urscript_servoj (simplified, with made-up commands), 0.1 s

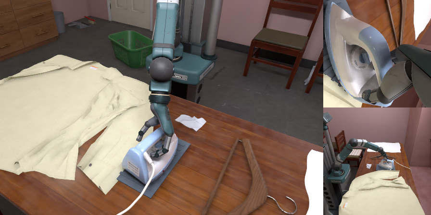R joints -26 35 86 24 -74, 666 266 97, 54 -38 -75, 13 92 -37, 50, tips 15 14 124, 21 79 125, 4 79 125. Torso joints 474. Camera 1136 580 662, -70 -40 -59, -51 86 3
servoj([-0.4557, 0.6066, 1.5074, 0.4181, -1.2911])
rq_move(123)
set_thumb([0.015, 0.014, 0.124])
set_index([0.021, 0.079, 0.125])
set_middle([0.004, 0.079, 0.125])
set_torso([0.474])

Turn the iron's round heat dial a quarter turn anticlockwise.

servoj([-0.4614, 0.5890, 1.5072, 0.4368, -1.2842])
rq_move(80)
set_thumb([0.015, 0.001, 0.124])
set_index([0.021, 0.092, 0.125])
set_middle([0.004, 0.092, 0.125])
